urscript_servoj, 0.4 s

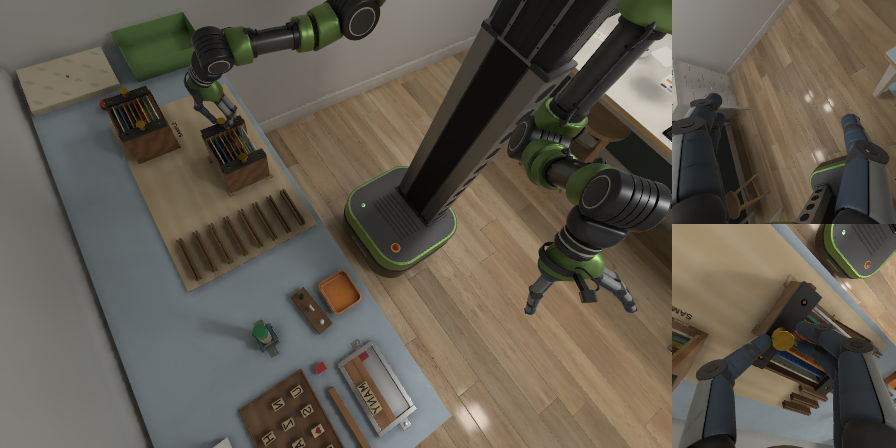R joints 8 30 62 -21 -68 -136, 661 -331 155, -10 11 -99, -65 74 15, 28, tips 0 -23 146, 12 22 146, -12 22 147. L joints 38 0 133 0 -110 91, 336 535 350, -18 68 -71, 67 -45 -59, 126, tips 0 75 145, 12 -74 147, -12 -74 147. Torso joints 781. Base. Camera 812 357 917, -30 -30 -91, -83 55 9
servoj([0.1476, 0.5151, 1.0854, -0.3717, -1.1888, -2.3739]) # right
rq_move(198) # right
set_thumb([0.000, -0.023, 0.146]) # right
set_index([0.012, 0.022, 0.146]) # right
set_middle([-0.012, 0.022, 0.147]) # right
servoj([0.6678, -0.0069, 2.3202, 0.0015, -1.9286, 1.5843]) # left
rq_move(0) # left
set_thumb([0.000, 0.075, 0.145]) # left
set_index([0.012, -0.074, 0.147]) # left
set_middle([-0.012, -0.074, 0.147]) # left
set_torso([0.781])
set_base([0.000, 0.000, 0.0000])

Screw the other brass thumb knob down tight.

servoj([0.1659, 0.4906, 1.1223, -0.2163, -1.0928, -2.7221]) # right
rq_move(199) # right
set_thumb([0.000, -0.023, 0.145]) # right
set_index([0.012, 0.021, 0.146]) # right
set_base([0.000, 0.000, -0.0002])
